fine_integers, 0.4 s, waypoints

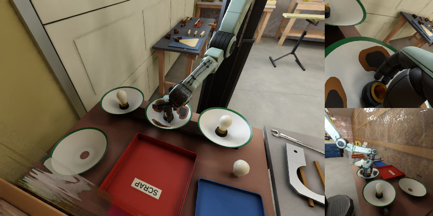R 484 -264 882, 1 -1 -100, -90 -43 0, 61, tips 19 16 149, 31 96 150, 8 97 150, -13 49 80. Base. Camera 1023 -114 1460, -69 -23 -69, -32 95 -1
48440,-26378,88244,26472,-16798,182,6080,1946,1634,14890,3064,9592,15025,809,9655,15036,-1334,4854,7958,0,0,0

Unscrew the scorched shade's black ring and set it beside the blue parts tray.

48440,-26378,88244,19873,-24392,24,5198,1946,2134,14890,3064,9092,15025,809,9055,15036,-1333,4853,7969,77,0,1
